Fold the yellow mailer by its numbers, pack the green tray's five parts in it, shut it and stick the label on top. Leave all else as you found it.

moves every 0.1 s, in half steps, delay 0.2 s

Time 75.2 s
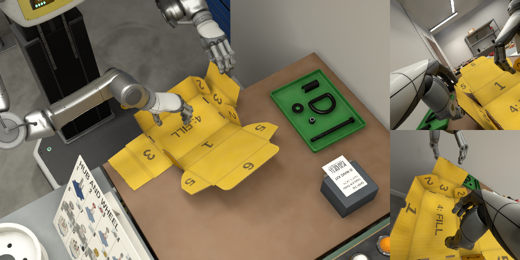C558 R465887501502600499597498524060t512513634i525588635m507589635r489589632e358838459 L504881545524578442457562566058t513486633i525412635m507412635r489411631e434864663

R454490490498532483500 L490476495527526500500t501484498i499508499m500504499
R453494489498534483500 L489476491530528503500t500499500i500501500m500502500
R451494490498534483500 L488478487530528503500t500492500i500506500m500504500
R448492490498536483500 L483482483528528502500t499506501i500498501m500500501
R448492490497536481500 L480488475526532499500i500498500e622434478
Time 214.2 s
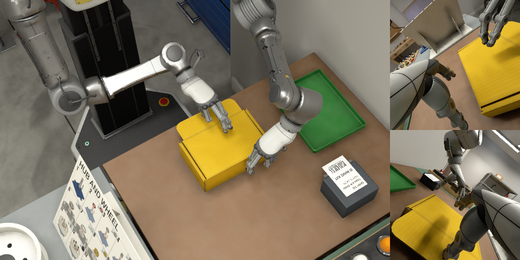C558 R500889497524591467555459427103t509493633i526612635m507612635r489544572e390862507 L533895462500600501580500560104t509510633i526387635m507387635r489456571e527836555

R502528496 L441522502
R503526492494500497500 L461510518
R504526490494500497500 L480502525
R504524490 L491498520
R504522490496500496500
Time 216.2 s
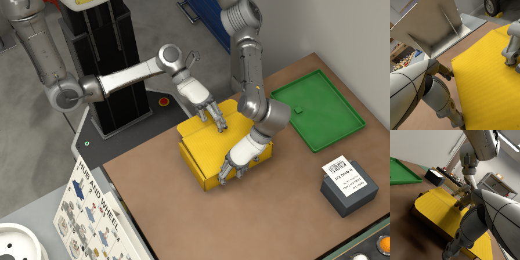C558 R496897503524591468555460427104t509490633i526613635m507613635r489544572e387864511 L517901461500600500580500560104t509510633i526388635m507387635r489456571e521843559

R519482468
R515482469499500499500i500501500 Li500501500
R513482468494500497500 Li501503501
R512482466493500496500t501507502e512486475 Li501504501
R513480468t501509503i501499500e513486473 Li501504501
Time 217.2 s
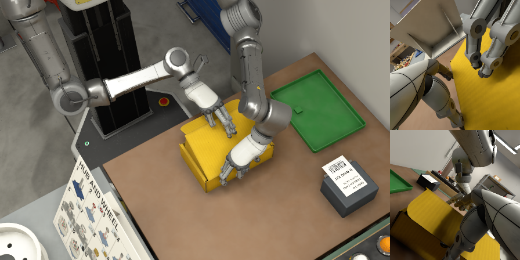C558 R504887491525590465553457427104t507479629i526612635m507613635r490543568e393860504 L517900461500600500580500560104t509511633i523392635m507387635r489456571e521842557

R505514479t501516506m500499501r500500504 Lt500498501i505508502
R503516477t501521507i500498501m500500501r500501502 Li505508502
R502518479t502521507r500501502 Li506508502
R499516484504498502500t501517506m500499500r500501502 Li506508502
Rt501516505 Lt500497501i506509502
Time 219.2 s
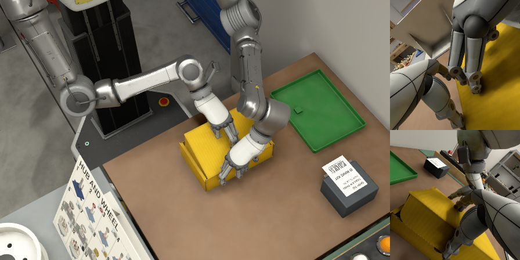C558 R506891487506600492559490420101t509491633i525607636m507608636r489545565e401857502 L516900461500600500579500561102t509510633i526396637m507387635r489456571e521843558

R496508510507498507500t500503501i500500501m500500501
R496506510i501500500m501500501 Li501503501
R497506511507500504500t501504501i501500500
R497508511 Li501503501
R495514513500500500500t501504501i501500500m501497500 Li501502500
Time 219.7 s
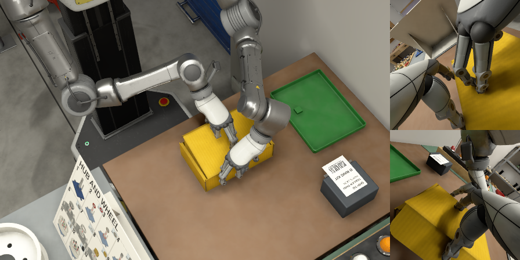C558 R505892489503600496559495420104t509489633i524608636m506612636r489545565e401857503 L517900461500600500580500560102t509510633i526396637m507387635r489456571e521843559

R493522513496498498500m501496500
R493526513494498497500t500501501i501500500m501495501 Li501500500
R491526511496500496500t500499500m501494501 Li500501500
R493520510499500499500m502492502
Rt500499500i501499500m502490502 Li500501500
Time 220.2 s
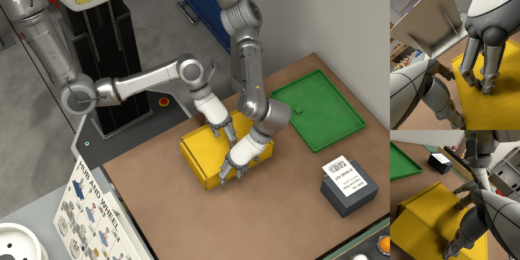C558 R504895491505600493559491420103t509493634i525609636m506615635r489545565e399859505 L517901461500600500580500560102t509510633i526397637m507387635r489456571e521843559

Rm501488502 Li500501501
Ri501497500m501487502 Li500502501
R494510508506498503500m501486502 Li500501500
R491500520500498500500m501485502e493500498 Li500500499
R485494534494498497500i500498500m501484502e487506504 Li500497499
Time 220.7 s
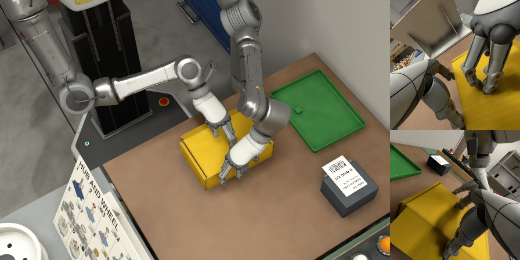C558 R504896491507599490559488420104t509492634i526609636m507615635r489545565e398859505 L517901461500600500580500560101t509510633i525398637m507387635r489456571e521843559

R479494542489500491500i500500499e479512512 Li500498500
R475498543483500488500i500504499 Li500501501
R477504539478500485500m500500501 Li501500500
R478510532475500482500m500503500
R484510521474500481500i500504499m500505500 Li501498499
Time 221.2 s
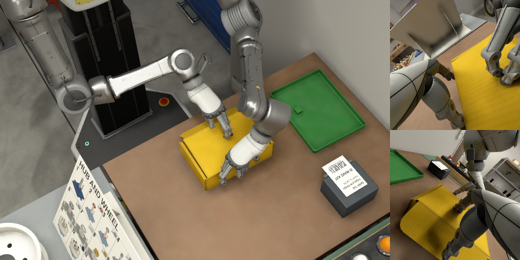C558 R501895499514597480558475422094t509492634i526603637m508600637r489545565e392862508 L517901462500600500580500560102t509510633i525396637m507387635r489456571e521843559

R488508514476498481500m500505499
R493504507486498488500m499505499 Li500499500
Rm499504499 Li500501501
R499498501m499503500
Li500501500
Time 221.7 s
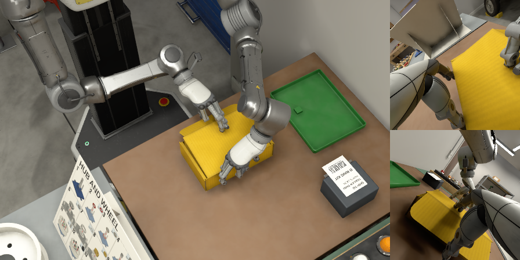C558 R498896502527589464553454429100t509492634i526608636m507608636r489545565e388864510 L517901462500600500580500560103t509510633i525395637m507387635r489456571e521843559

R501498499m500501500 Li500499499
R506496489501500501500
R510492479 Li501497499
R510488476 Li501499500
R509486478e512488480 Li500501501
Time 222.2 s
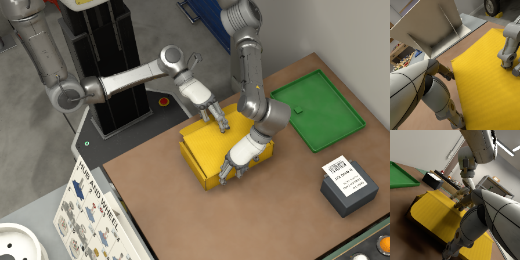C558 R500896500527589464554455428101t509492634i526608636m507610636r489545565e389864509 L517901462500600500580500560103t509510633i525395636m507387635r489456571e521843559

R509484478499500499500
R508482479 Li500501500
R507482482t500503501
R507480482 Li501499499
R509480480r501500501 Li501498499
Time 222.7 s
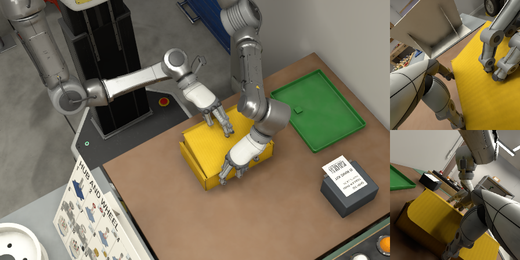C558 R502892495527589464553455428104t509489633i526608636m507610636r489545565e391861506 L517901461500600500580500560103t509510633i525396637m507387635r489456571e521843559

R509480480t501506502 Li501499500
R510482479501500501500t501508502 Li501498500
R510484479t501509503r500500503 Li502499500
Rt501511503 Li502500500
Rt502512504
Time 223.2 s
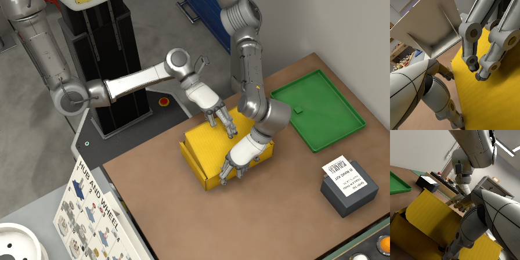C558 R505887491526590464553456428104t508486632i526608636m507610636r490545563e394860504 L517901461500600500580500560103t509510633i524395636m507387635r489456571e521842558

R500504494503498500500t502513504r500500505
Rt502514504 Li503500500
Rt502515504 Li503501500
Rt502516504r499500506
R502506490t502515504 Li503501501
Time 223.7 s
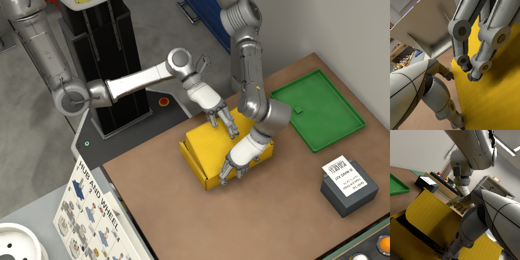C558 R506886490526590464554456428104t508487632i526608636m507610636r490545563e394860503 L517901461500600500580500560102t509510633i524396637m507387635r489456571e521842558

R505506485t502515504 Lt500499499i503502501
R506506480r500499506 Lt500498500i503501500
R508504479t502514503r500499506e505492482 Lt500497500
R507500482 Lt500497501i503500500
R506496486t501506501i500504499m500502499r500499505 Li502500501
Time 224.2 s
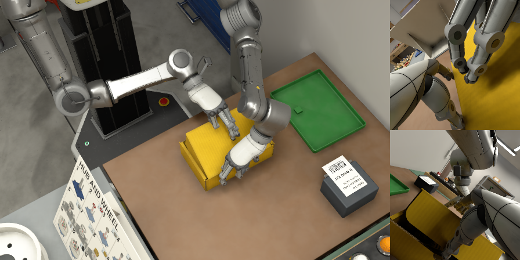C558 R507887487525590465554457428098t509495635i526608636m507610636r489544568e395859502 L517901461500600500580500560100t509509633i525397637m507387635r489456571e521842558

R503496492t499496499i500500499m500498499r500499503
R500498497t499494498i500496499m500495499r500500501 Lt500499500i502501500
R496502501500500500500t499495499i500493500m500491500 Li501501500
R494504503501500501500i500493499m500490500 Li501500499
R494502503i500498499m500495500 Li501498499
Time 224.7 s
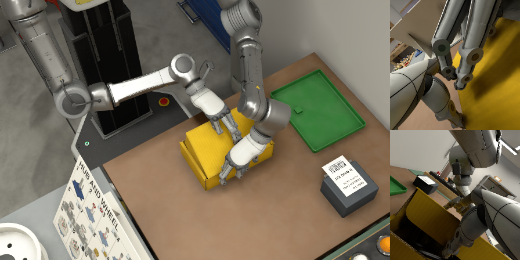C558 R508887485526590465554457428098t509492634i525605637m507607635r489544572e395858501 L517901461500600500580500560099t509506633i526395637m507387635r489456571e521843559

R494502503501500501500i500497500m500496500
R494502503501500501500t500508502i500499500r500500499 Li501498500
R494502503t501522504i500492501m500491500r500500497 Li501499500
R494502503503500500500t501538503i499485500m500485498 Li501500500
R494502503t502548500i499480500m500481497r500500497 Li500501500
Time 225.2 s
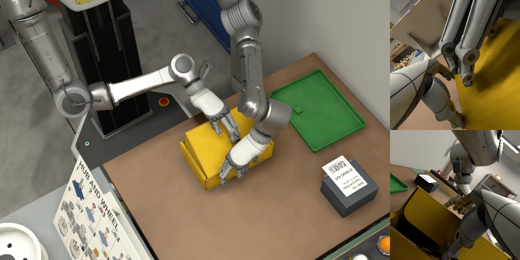C558 R507888486524591467555459427092t509491633i525599636m507598635r489544572e395859501 L517901461500600500580500560099t509506633i526395636m507387635r489456571e521843559

R494502503501500501500t501539498r500500497 Li500501500
R496502504t498486497i501512500m500514502r501499502 Lt499503500i500502501
R496502504506500503500t496471496i501517499m500519503 Lt499504500i500501500
R499504501514500509500t495468494i501518498r500499504
R502506496518500513500t498482495i500505499m500504500
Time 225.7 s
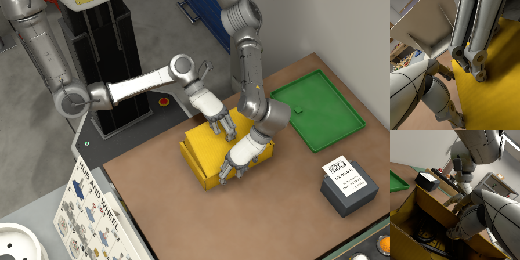C558 R506889486523592468555461426056t513518636i525590636m507589635r489544569e395859501 L517901461500600500580500560100t509508633i526396637m507387635r489456571e521843559

R503508494520500515500t499492497i500499500
R502508496520500515500t500500499e520488489
R500506497520500512500t501504500i500498500 Li500501501
R500506497518500513500t500508503i500497501m500497500r500500499
R500510497518500513500t501513504i500495501m500495500r500500498
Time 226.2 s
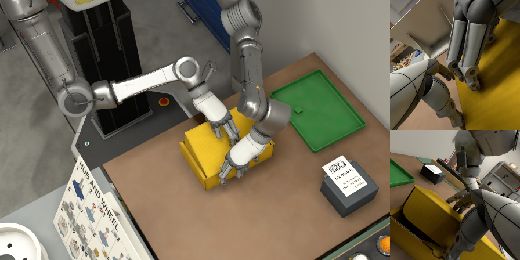C558 R507891486512598484559480422090t509493630i526599635m507599635r489543572e399857500 L517901462500600500580500560102t509510633i525397637m507387635r489456571e521843559

R499512499514500512500t500513504r500500497 Li500502500
R499510499508500506500t501513502r500500497 Li500501500
Rt501512501i500496500r500501497
Rt501513501m500494500 Li500499500
Rt500514501i500495500r500501498 Lt500501500
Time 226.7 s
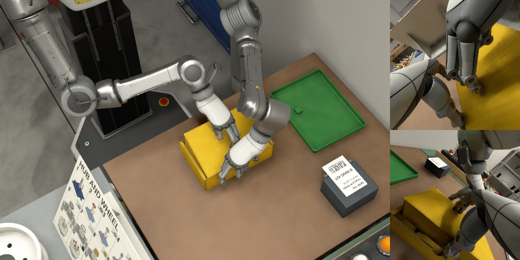C558 R507891486506600493560491420084t510498633i526597636m507599635r489543569e401856500 L516901462500600500580500560101t509510633i525397637m507387635r489456571e521843558

Rt500514501i500494500m500493500r500500498
Rt500515501m500492500r500500498 Li501499500
Rt500516501i499493500r500500498
Rt501518501i499492500m500491500r500501498
Rt501518501i499492501r500501497 Li501499499
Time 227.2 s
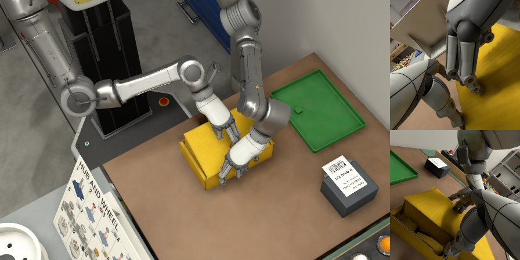C558 R507891486506600492560490420083t510500633i526597635m507599634r489544565e401856500 L516901462500600500580500560103t509510633i524396637m507387635r489456571e521843558

Rt500515501i500493501m500492500r500501497 Li501498499
Rt500512502i500494501m500493501
Rt500511501i500495500r500501498 Li501498500
R499510501506500506500t500509501i500497500m500496500r500500501 Li501500500
R497512506t500503501i500503501m500501501r500499505 Li501500500
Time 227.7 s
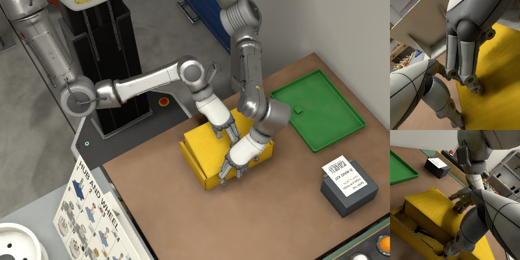C558 R507891486506600492560490420083t510500634i525597635m507599635r489546562e401856500 L517901462500600500580500560103t509510633i525395636m507387635r489456571e521843558

R496512507508502506500t500498500i500507500m500505500r500498508
R496512510508502506500t500497500i500506500m500505501r500499506
R497510508i501506499m501504501r500499505 Li501500500
R497508508506500506500t500501501
R497506508t500499501i501506500m501505501 Li501501500
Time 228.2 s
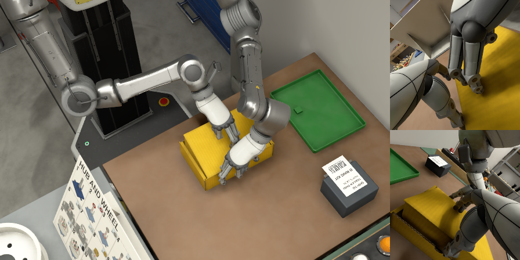C558 R506892488504600495559493420093t510495633i525604635m506605635r489544569e402856501 L517901461500600500580500560103t509510633i525395636m507387635r489456571e521843559

R496504510506500503500t499495500i500506500m501508501
R496504510t499494499i499503500m501509500 Li500501501
R497504508i499501500m501507500
R497504508503500503500t500499500
R497504508m500501500 Li500502500
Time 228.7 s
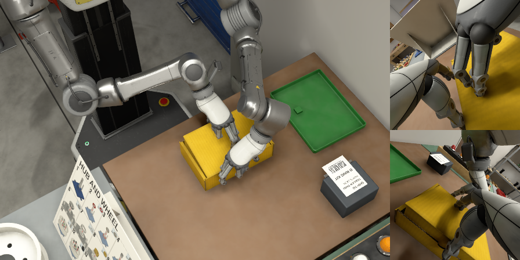C558 R505893489502600497559496419104t509490633i526612635m507615635r489544571e402857502 L517901461500600500580500560103t509510633i525394637m507387635r489456571e521843559

R496512510500498500500m500499500 Li500500499
R493520510497498497500i501498501m500497501 Li500497499
R493526510494500497500m501495501
R493524510493500496500i501497501m501493501 Li500495499
R494520508m501491501 Li500495499
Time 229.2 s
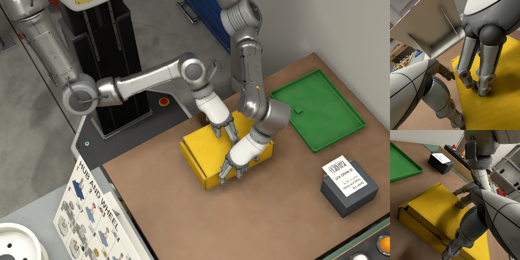C558 R505895491504600495559494419104t509490633i525614634m506620634r489544571e400858504 L517901462500600500580500560104t509511633i525394636m507387635r489456571e521843559

Rm501489502
Rm500488502 Li500497499
Rm500487502
R496504504m500486502 L499496501
R494474503m500486503e505492485 L499470501
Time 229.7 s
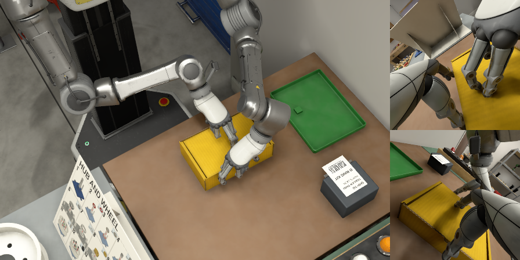C558 R505897491506599491559489420104t509490633i526612635m507619634r489544571e399859504 L517901462500600500580500560104t509511633i525389635m507387635r489456571e521843559

R492434497504498502500m500487503 L499436501
R483406483503488503500m500498501 L500414506497494500500
R471402470503478506500i500503499m500506499 L503410511494486503500
R461406460503472506500m500508499e475468430 L505414514493480504500e512508527
R458408457504472504500e469462424 L505414514491476505500
